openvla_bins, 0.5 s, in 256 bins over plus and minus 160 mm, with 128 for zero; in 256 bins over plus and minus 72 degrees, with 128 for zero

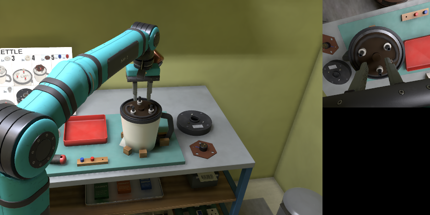R -69 -39 1111, -7 84 54, -98 6 -21, 38. Base. Camera 811, 7 -84 -54

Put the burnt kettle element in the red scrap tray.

127 133 131 128 128 128 87 128 128 128
